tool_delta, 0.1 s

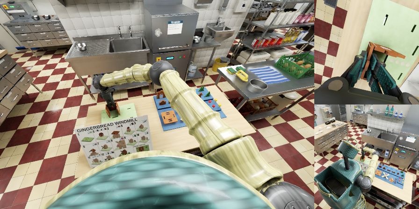R -388 723 615, 0 100 0, 31 0 -95, 13. Base. Head -5 50. Camera 1674, 0 77 64, 100 0 0

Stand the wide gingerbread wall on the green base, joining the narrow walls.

R500500501500500500508 B500500500
